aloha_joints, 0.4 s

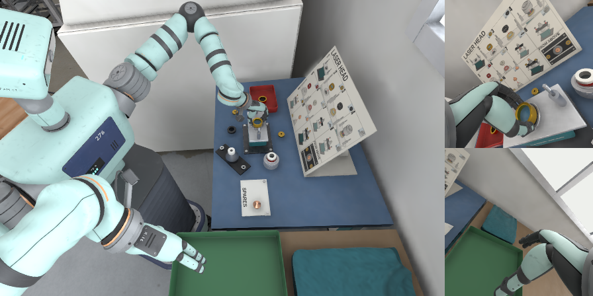R joints 118 71 -77 117 -126 99 -136, 480 -139 351, 0 0 -100, 100 0 0, 81, tips 13 -10 103, 18 89 104, 3 90 105. L joints 105 95 -119 125 -152 77 -92, 450 413 115, 0 0 -100, -72 -69 0, 34, tips 12 -14 104, 17 -61 105, 3 -60 105. Torso joints 226. Base. Camera 636 -160 801, -32 48 -82, 91 41 -11
[1.836, 1.666, -2.072, 2.176, -2.652, 1.337, -1.613, 0.42, 0.012, -0.014, 0.104, 0.017, -0.061, 0.105, 0.003, -0.060, 0.105, 2.061, 1.232, -1.350, 2.044, -2.191, 1.724, -2.372, 1.00, 0.013, -0.010, 0.103, 0.018, 0.089, 0.104, 0.003, 0.090, 0.105, 0.226, 0.000, 0.000, 0.000]

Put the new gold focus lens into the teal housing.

[1.821, 1.565, -2.050, 2.130, -2.632, 1.542, -1.440, 0.24, 0.013, -0.027, 0.102, 0.017, -0.055, 0.104, 0.004, -0.055, 0.104, 2.061, 1.233, -1.350, 2.044, -2.191, 1.724, -2.371, 1.00, 0.013, -0.010, 0.103, 0.018, 0.089, 0.104, 0.003, 0.090, 0.105, 0.226, 0.000, 0.000, 0.000]
